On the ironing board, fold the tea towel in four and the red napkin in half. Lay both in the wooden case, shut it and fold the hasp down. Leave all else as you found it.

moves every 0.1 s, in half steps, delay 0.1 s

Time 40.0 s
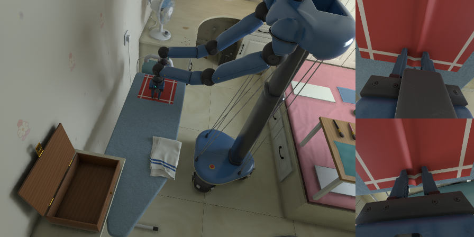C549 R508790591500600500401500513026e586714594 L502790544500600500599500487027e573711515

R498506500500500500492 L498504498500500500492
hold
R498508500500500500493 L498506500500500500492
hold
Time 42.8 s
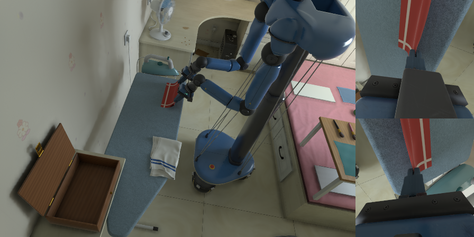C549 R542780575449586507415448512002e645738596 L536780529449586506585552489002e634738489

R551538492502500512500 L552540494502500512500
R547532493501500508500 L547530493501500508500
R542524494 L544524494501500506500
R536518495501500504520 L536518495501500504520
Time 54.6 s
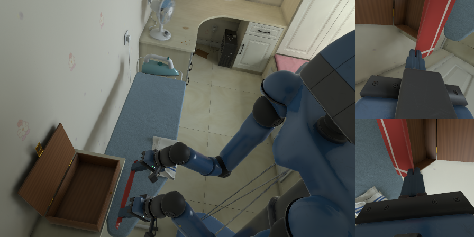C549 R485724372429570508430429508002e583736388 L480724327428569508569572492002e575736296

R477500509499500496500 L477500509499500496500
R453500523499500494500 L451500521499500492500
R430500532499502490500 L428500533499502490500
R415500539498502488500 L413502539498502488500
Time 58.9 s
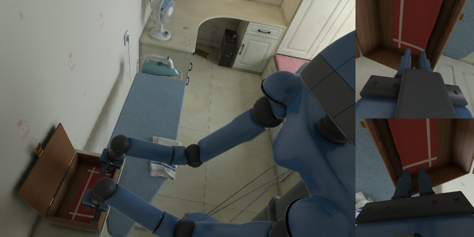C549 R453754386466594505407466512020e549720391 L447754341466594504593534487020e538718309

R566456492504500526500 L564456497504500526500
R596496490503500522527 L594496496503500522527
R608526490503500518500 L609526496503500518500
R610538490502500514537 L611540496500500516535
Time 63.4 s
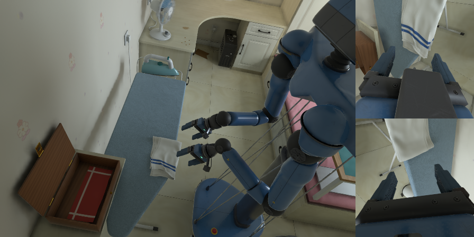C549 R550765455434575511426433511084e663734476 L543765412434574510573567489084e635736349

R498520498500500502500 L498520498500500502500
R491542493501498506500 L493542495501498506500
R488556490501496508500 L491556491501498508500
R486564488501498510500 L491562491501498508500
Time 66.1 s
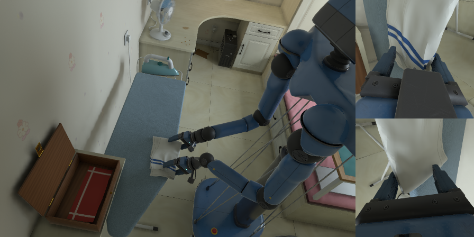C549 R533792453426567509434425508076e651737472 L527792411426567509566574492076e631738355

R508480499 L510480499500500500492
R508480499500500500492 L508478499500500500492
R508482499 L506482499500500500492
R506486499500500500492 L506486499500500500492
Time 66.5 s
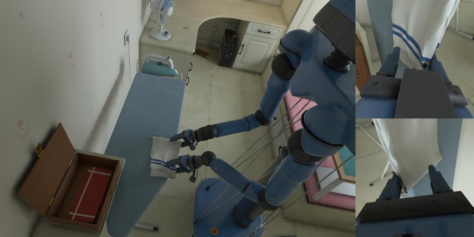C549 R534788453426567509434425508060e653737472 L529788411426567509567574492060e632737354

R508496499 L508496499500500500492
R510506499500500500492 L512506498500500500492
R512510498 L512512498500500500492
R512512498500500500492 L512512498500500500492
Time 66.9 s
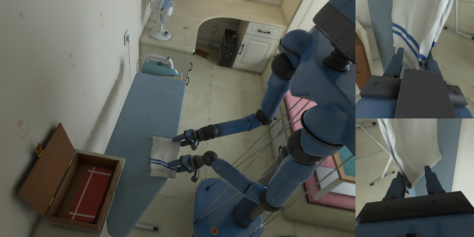C549 R536788453426567509434425509044e654736473 L531788411426567509567574492044e633737353

R512512498 L510512499500500500492
R508510499500500500492 L508510499500500500492
R504506499 L504504499500500500492
R502502500500500500492 L502500500500500500492
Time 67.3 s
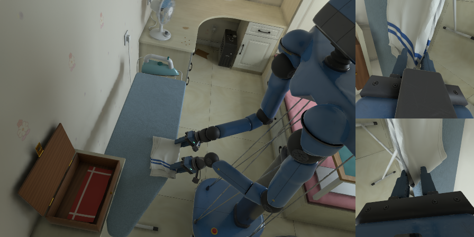C549 R538790452426567509434425508028e656736474 L533790411426567509567574492028e634737352

L500500500500500500492
R500498500500500500492 L500500500500500500492
L500500500500500500492
R500500500500500500495 L500500500500500500493
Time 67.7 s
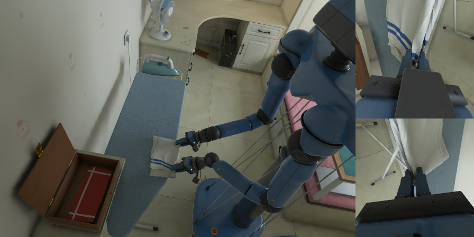C549 R539790452426567509434425508012e656736474 L533790411426567509567574492012e634737352

L500500500500500500495
R500502500500500500497 L500500500500500500496
hold
L502502500500500500497
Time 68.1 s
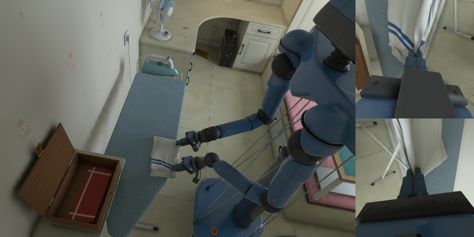C549 R539790452426566509434425508006e656736474 L533790411426567510566574492005e634737352

hold
hold
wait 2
R490476501 L492480499
R480450503500500498500 L482454499
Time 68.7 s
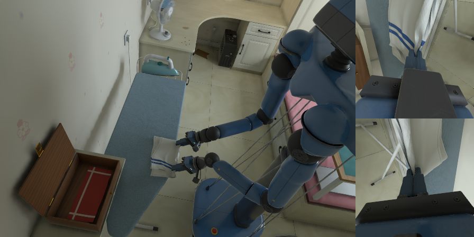C549 R539790452426566509434425508006e656736474 L533789411426566510566575492004e634737352

R472430504 L474432502500500498500
R470420504500502498500 L472422502498500498500
R468410505 L468410503
R466400505 L466400503500500498500
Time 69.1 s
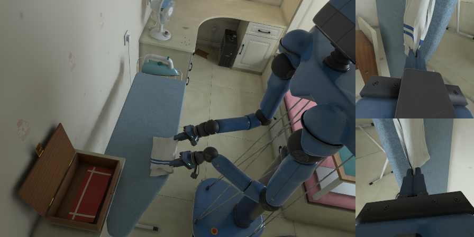C549 R533776453427567509433426509006e653737472 L528776411427567510567574491004e632737354

R466396505502500498500 L466396505
R466394505 L466394505500498498500
R464392505500500498500 L464392503
R464394505 L464392503500500498500
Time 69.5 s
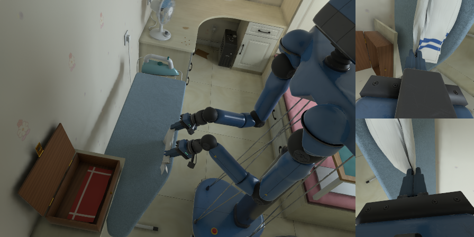C549 R526753454427568510432427509006e642738469 L521754412428568509568573491004e624738361

R464394505500500498500 L466394505
R466396505 L466396505
R470404504 L468404505500498498500
R474414504500500498500 L472414502
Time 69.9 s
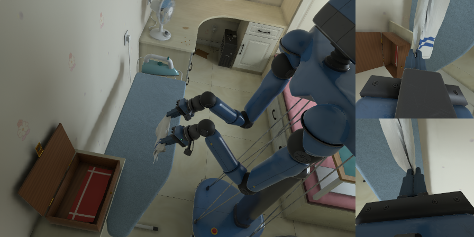C549 R518730455428569509432428509005e623736464 L513730413428569510569572491004e609736371

R478432503 L480432501
R484450502 L486452502
R494474501 L492474501498500500500
R500492500
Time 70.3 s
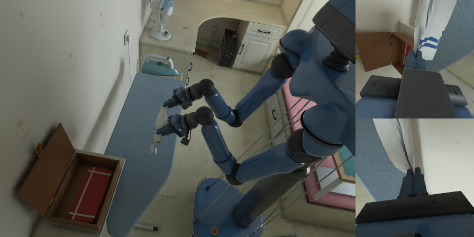C549 R513715456429570509431428509005e608732461 L508715414429570509569572492004e597732379

L502498500500500500500
hold
hold
hold
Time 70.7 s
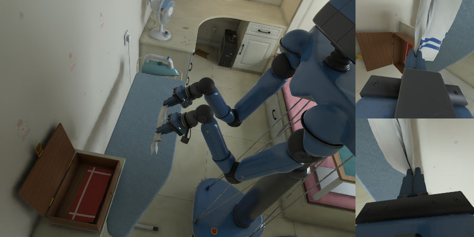C549 R513714456429570509431428509005e607732461 L508714414429570509569571491004e595731379

hold
hold
hold
hold
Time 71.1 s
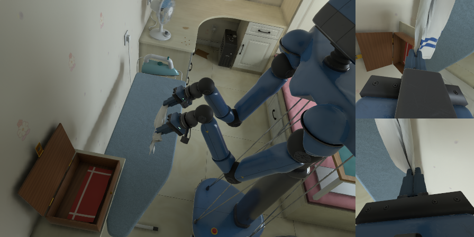C549 R513714456429570509431428509005e608732461 L508714414429570509569571491004e596731379

hold
hold
hold
hold
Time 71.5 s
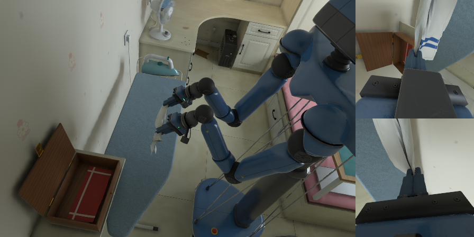C549 R513714456429570509431428509005e608732461 L508714414429570509569571491004e596731379

hold
hold
hold
hold
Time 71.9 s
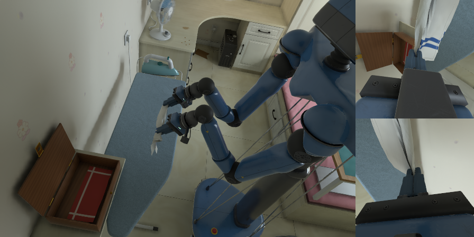C549 R513714456429570509431428509005e608732461 L508714414429570509569571491004e596731379

hold
hold
hold
hold
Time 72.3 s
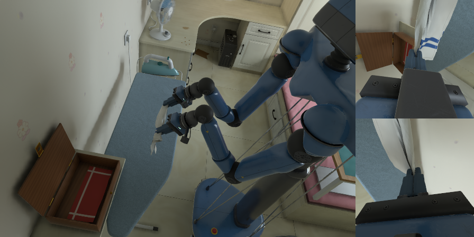C549 R513714456429570509431428509005e608732461 L508714414429570509569571491004e596731379

hold
hold
hold
B500501500
B502506500
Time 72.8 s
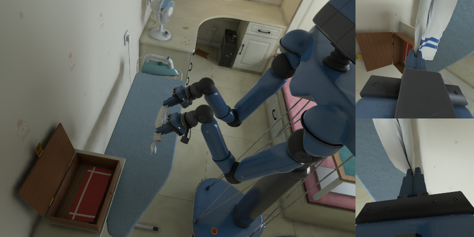C549 R513714456429570509431428509005e608732461 L508714414429570509569571491004e596731379

R500498500 B506515500
B511525500
B515536500
B519545501
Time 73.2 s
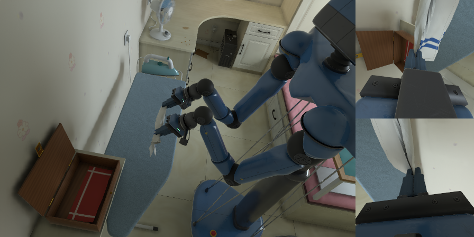C549 R511713452429569508431428509005e604732456 L506713410429570508569572491004e592731374

B521552501
B523556500
B524558500
B524558500
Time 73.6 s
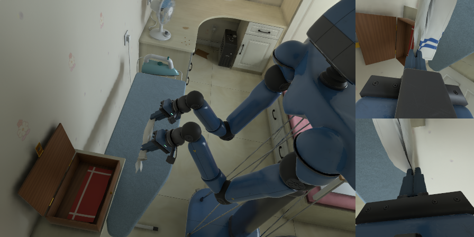C549 R498714429429570509431428509005e592732435 L493714387429570509570571491004e580731353

B523556500
B522553500
B519547501
B516539501
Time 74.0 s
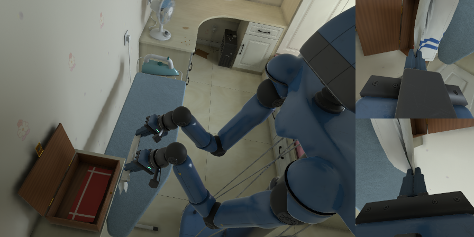C549 R484714405429570509431428509005e578732411 L479714363429570509569571491004e567731330

B512530500
B508519500
B504508500
hold
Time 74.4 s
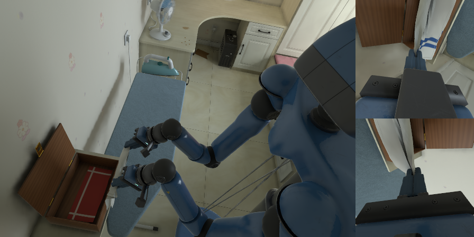C549 R476714391429570509431428508005e571732398 L471714349429570509570571492004e559731316

hold
hold
hold
hold
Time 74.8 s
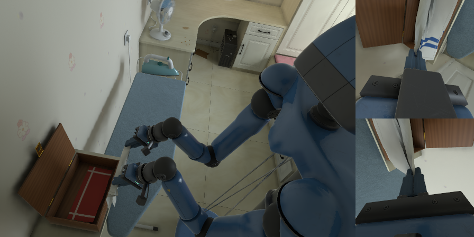C549 R477714393429570508431428509005e571732398 L472714351429570508569572491004e559731316

hold
hold
hold
hold
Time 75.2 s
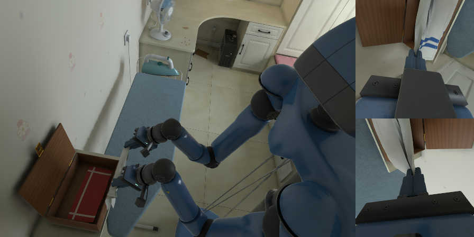C549 R476714392429570509431428509005e571732398 L471714350429570509570571492004e559731316

hold
hold
hold
hold
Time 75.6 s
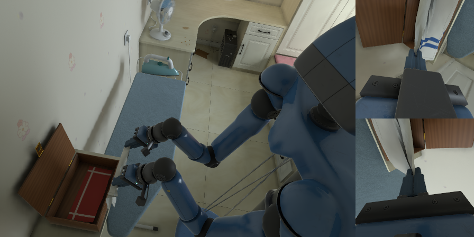C549 R477713392429570509431428509005e571732398 L471714350429570509569571491004e559731316

hold
hold
R477500493499500496500 L477498493499500496500
R449500485499500490500 L447498485499500490500
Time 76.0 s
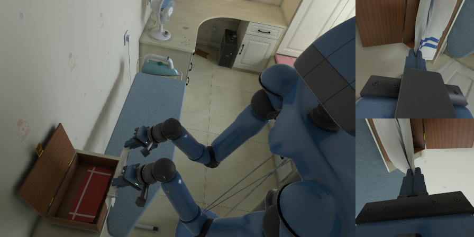C549 R476714392429570509431428509005e571732398 L471714350429570509569571492004e559731316

R426500478498502484500 L422500479498502486500
R410504477497502482500 L408504477498502484500
R402510482497500482500 L402508480497500482500
R404514490497500482500 L401512488497500480500
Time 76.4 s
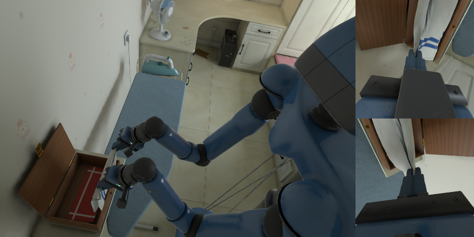C549 R462714388437577508424436510005e555724395 L456714346436577508576564490004e545725318

R405522502497500482500 L405520500497502482500
R406528510497500482500 L408528509497500482500
R413534513498500484500 L413534513497500482500
R419538512498500484500 L419538512498500484500
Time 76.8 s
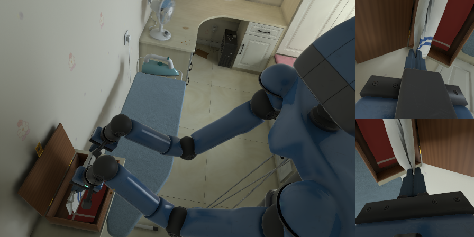C549 R440719387449586507415448511005e538710394 L435719345448585507585552488004e528712319

R435546510498500488500 L435544510498500488500
R454550507497500490500 L454550507499500490500
R484556504497500492500 L482556503499500492500
R508558501499500494500 L508558501499500494500
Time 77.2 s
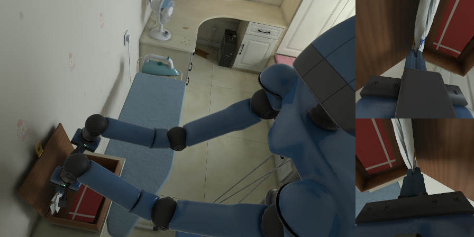C549 R425729389458591506410458512004e527697395 L420729347458591505590542488004e517699321

R530556498499500494497 L530554498499500494500
R544548496499500494500 L544548496499500494500
R547546493499500494500 L548546495499500494500
R547546493499500494500 L547546493499500494500
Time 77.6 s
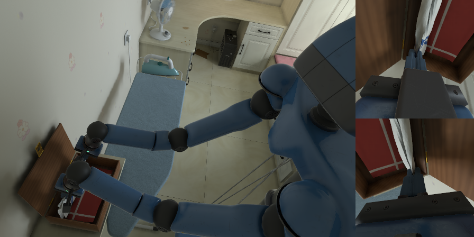C549 R430741389463593505408462513004e530702396 L425741347462593505592538487004e521704320

R546548493499500494500 L547546493499500494500
R546548495499500494500 L546548493499500492500
R544546496499500492500 L544546494499500492500
R542544494499500492500 L542544494499500492500
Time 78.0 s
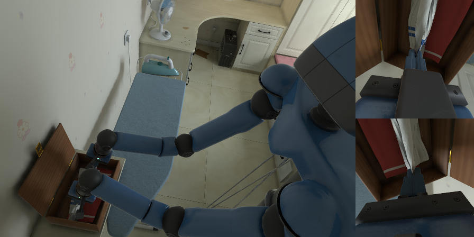C549 R441752387467594504407466513004e538711396 L435751346467594504593533487004e528713318

R538542495499500494500 L538544495499500492500
R534542495501500494500 L532542495499500494500
R528540496501500492500 L528538496499500494500
R524534497499500494516 L524534497499500494516
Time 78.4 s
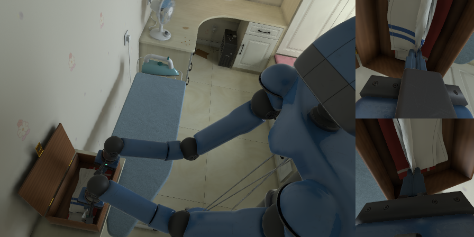C549 R449761386471596504405471513004e544716396 L443761345472596504595529487004e534718316

R514520500 L516522498
hold
hold
R500500500
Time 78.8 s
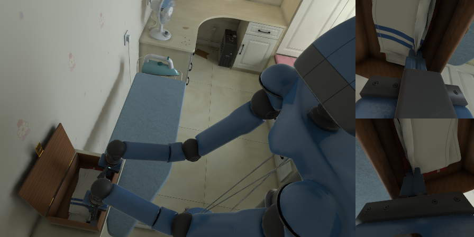C549 R452766386474596503404474513007e546718396 L446766344474596504596526487008e536720316

hold
hold
hold
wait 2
R504474497 L502476500
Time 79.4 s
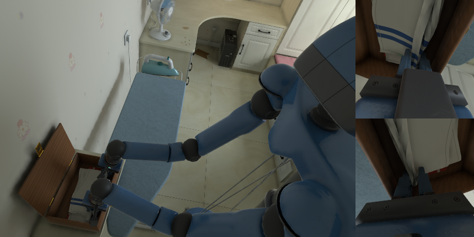C549 R452766386474596503404474513020e546718396 L446766344474597503596526487020e536720316

R506450497 L504452497
R508440497500500502500 L506440497501500504500
R510436497501500508500 L510434497501500510500
R518428499503500518500 L512422498503500518500
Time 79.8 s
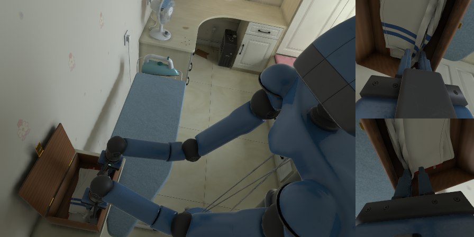C549 R453757385473596503405473513020e546718396 L447758344473596504595527487020e536720316

R529424508504500526500 L510410503504500526504
R545436520503500524500 L496400511503500524500
R559452534502500516500 L479394519502500516508
R567470545501498510500 L463392526501500510500
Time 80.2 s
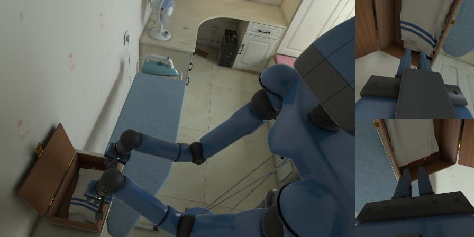C549 R459742387458591505410458512020e554724396 L448738344458591506590543488023e539722316

R568482553501500510507 L456394529501500508500
R564490553501500508500 L448400532501500508500
R560498550501500504518 L442408535501500506504
R555504547 L437414538
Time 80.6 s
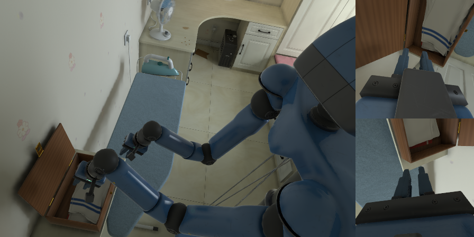C549 R474737398451587506414451511020e568731401 L439715350452587507586549488028e527710322

R549508545502500500524 L431422540
R543510544 L429426541
R541512543500500498507 L431428538
R538512539 L438436535
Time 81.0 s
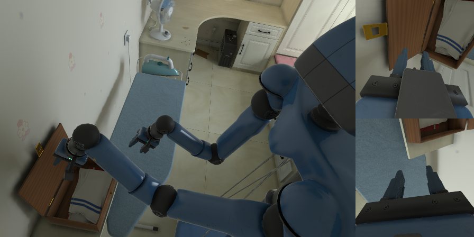C549 R485738408450587506414450511049e578735404 L424697359451587507586550488032e514690329

R533510534500500500504 L448446530
R526506525 L461458524
R516502516 L474472516
R509502507 L485486506
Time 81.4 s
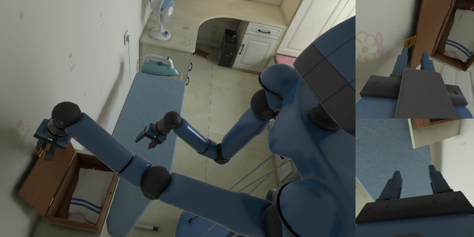C549 R492740415451587506414450511060e585736406 L412685366451587507586549488032e507669333

L494496501
hold
hold
L493514505
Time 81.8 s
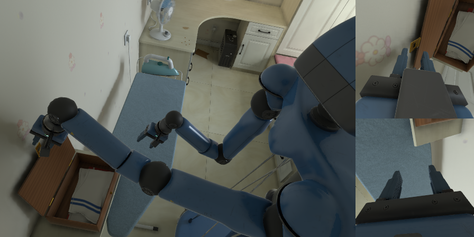C549 R493741416451587506414450511060e587737406 L410684367451587507586550488032e506665333

L485528508
L485532508
L487532506500498500500
L497532505
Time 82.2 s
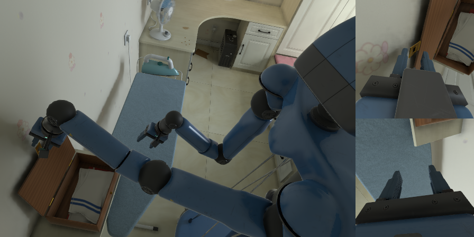C549 R493741416451587506414450511060e586737406 L408689368451587507586550488032e506663334

L506526501
L508516499
hold
hold
